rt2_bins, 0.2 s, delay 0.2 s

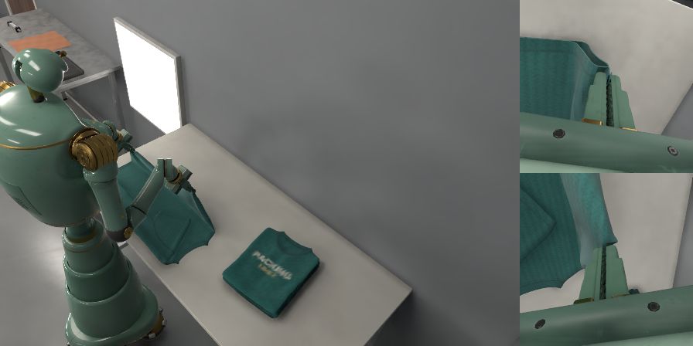R 375 -280 205, 49 -10 -86, 87 -4 50, 3. L 480 219 93, 50 -9 -86, 85 -16 51, 3. Base. Camera -526 -1205 1496, 62 39 -68, 57 -82 5

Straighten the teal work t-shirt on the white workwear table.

0 104 132 119 129 132 128 242 119 130 125 128 133 128 244 128 128 128
